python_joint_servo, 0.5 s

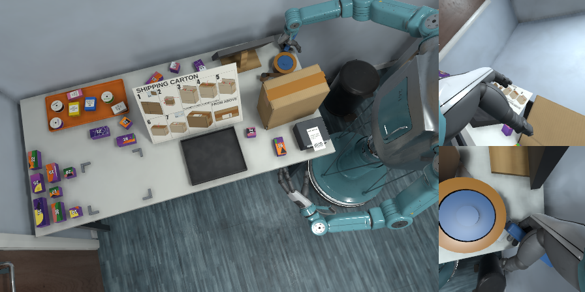R joints 54 46 -58 61 62 -82 37, 459 -405 821, -61 21 -77, 66 -40 -63, 35, tips 11 12 124, 21 64 122, 4 61 118. L joints 11 23 3 73 137 -65 -44, 475 233 974, 11 -99 0, -86 -9 -50, 96, tips 15 12 123, 21 -104 125, 5 -107 125. Torso joints 351. Base. Camera 731 535 2226, 3 -29 -96, -100 -8 -1
right.servo_j([0.941, 0.802, -1.015, 1.072, 1.089, -1.439, 0.648])
right.gripper.move(0.035)
right.move_thumb(0.011, 0.012, 0.124)
right.move_index(0.021, 0.064, 0.122)
right.move_middle(0.004, 0.061, 0.118)
left.servo_j([0.187, 0.409, 0.052, 1.279, 2.392, -1.133, -0.761])
left.gripper.move(0.096)
left.move_thumb(0.015, 0.012, 0.123)
left.move_index(0.021, -0.104, 0.125)
left.move_middle(0.005, -0.107, 0.125)
torso.move(0.351)
base.move(0.000, 0.000, 0.000)

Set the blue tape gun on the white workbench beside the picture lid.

right.servo_j([0.874, 0.878, -1.005, 1.235, 1.007, -1.304, 0.731])
right.gripper.move(0.078)
right.move_thumb(0.015, 0.013, 0.124)
right.move_index(0.013, 0.114, 0.118)
right.move_middle(0.004, 0.101, 0.126)
left.servo_j([0.194, 0.407, 0.047, 1.278, 2.387, -1.126, -0.757])
left.move_thumb(0.015, 0.013, 0.124)
left.move_index(0.021, -0.106, 0.124)
left.move_middle(0.004, -0.107, 0.125)
torso.move(0.350)
